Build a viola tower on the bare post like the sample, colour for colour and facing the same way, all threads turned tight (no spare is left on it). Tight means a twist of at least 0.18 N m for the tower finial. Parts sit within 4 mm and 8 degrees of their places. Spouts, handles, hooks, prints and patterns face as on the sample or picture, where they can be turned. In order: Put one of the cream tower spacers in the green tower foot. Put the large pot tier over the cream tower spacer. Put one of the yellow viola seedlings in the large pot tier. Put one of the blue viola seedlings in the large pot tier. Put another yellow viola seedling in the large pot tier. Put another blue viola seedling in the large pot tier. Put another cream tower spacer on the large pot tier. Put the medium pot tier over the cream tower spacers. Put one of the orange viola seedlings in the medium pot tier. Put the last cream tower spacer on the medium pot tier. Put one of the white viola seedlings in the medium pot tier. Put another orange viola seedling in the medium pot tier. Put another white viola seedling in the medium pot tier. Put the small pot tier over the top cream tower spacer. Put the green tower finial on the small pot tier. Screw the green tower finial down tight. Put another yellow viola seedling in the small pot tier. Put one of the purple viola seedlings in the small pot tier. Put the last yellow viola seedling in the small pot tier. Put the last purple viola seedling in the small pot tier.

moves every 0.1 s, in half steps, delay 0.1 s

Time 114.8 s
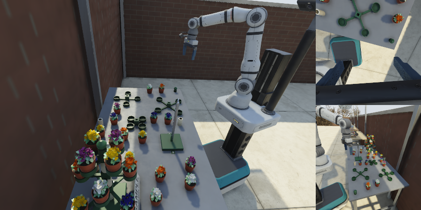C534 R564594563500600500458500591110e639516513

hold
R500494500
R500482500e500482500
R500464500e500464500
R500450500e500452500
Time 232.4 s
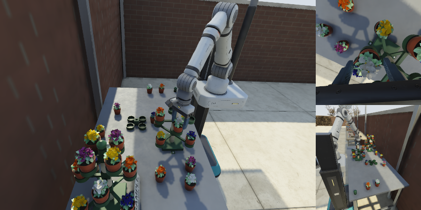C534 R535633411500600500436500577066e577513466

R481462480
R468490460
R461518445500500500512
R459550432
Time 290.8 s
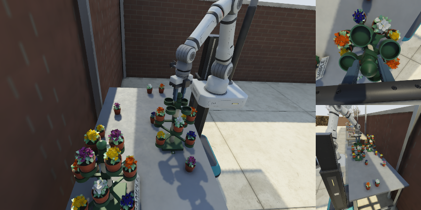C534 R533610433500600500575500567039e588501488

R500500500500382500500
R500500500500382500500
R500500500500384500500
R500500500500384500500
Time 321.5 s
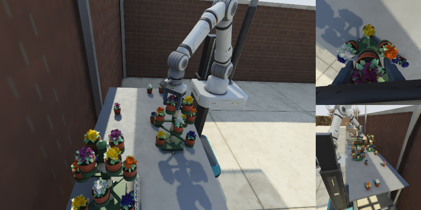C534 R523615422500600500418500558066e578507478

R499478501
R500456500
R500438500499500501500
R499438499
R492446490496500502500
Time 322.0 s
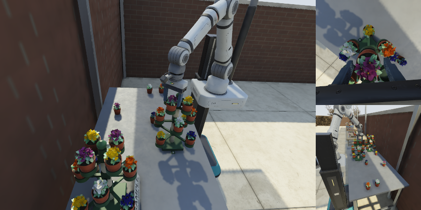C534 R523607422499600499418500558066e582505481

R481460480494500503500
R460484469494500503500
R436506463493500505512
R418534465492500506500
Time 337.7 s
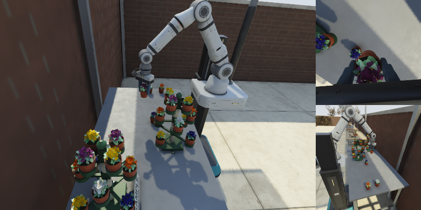C534 R490629481499600500418499558053e560511499

R594444459
R594444459
R596446457
R596446455
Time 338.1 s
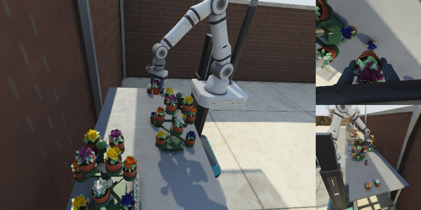C534 R507620474499600500418499558053e573503499

R596450452
R592452446
R591460436
R583468427
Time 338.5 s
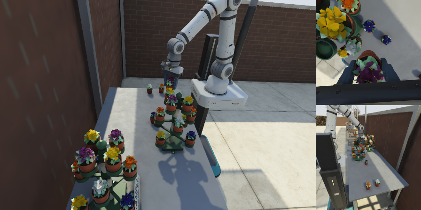C534 R527610465499600500418499558053e591497501

R569482419
R553494418
R538500426
R526502442
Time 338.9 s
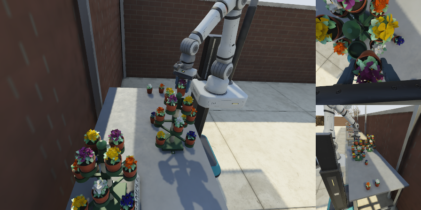C534 R540607450499600500418499558053e598496501

R513502468
hold
hold
R500498500
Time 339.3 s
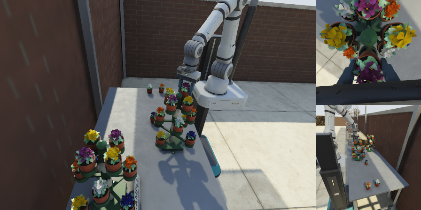C534 R542607444499600500418499558053e597497498

hold
hold
R500510500
R500520497499500499500
R500526497
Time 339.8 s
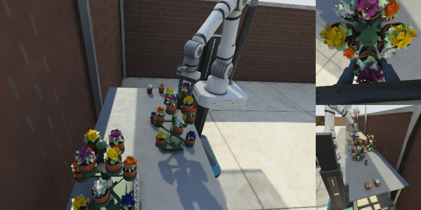C534 R543608444500600500418500558053e597497498

R499526499
R500524503
R500520500
R500514500
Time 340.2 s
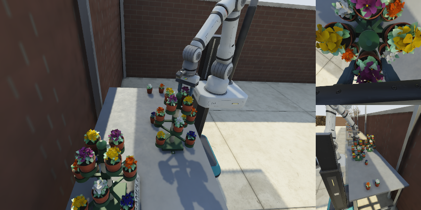C534 R542614444500600499418501558053e594498495

R500510500500500500513
R500506500
hold
hold
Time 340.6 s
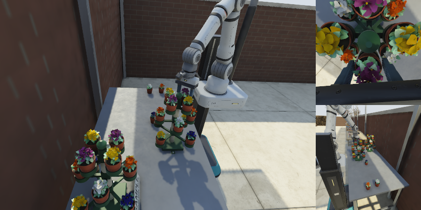C534 R542615444500600499418501558064e594498494

R500500500
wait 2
R500482500
R500462500
R500438500
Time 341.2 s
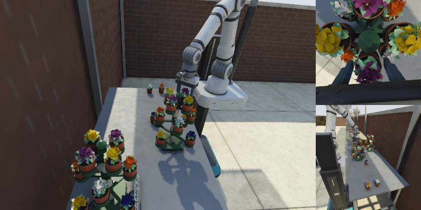C534 R542613444500600499418501558066e594498495

R500422503
R499408504
R499398507500500500524
R498394509
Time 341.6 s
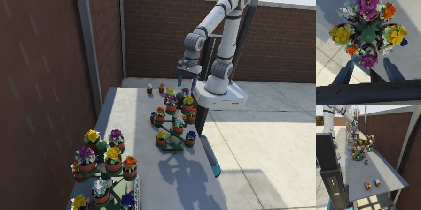C534 R542595444500600499418500558066e602495503

R496394510501500501500
R495404512
R496414510
R498432509
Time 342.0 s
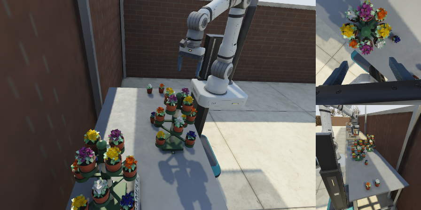C534 R542575447499600500418500558090e608494509

R499450507
R500472503
hold
hold
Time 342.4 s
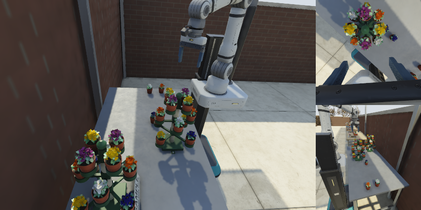C534 R542568448499600500418500558090e609494510

hold
hold
hold
hold
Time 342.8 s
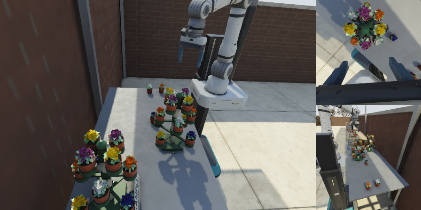C534 R542568447499600500418500558090e609494510

hold
hold
hold
hold
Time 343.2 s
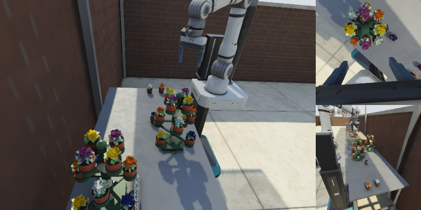C534 R541568447499600500418500558090e609494510

done
